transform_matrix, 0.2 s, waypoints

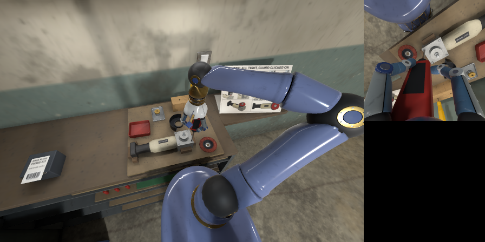R 343 -6 212, -2 2 -100, 89 46 -1, 40, tips 0 -28 145, 7 18 142, -36 7 145. Base. Head -14 52. Camera 12 133 694, 60 -15 -78, -25 -97 0
matrix: -0.459 0.888 -0.017 0.343 0.888 0.459 0.016 -0.006 0.022 -0.008 -1.000 0.212; gripper: 0.040; thumb: 0.000 -0.028 0.145; index: 0.007 0.018 0.142; middle: -0.036 0.007 0.145
base: 0.000 0.000 0.000
head: -0.250 0.901

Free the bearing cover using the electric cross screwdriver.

matrix: -0.487 0.873 0.000 0.345 0.873 0.487 0.006 -0.007 0.005 0.003 -1.000 0.214; gripper: 0.025; thumb: 0.000 0.002 0.129; index: -0.014 -0.009 0.120; middle: 0.012 -0.007 0.119
head: -0.252 0.900
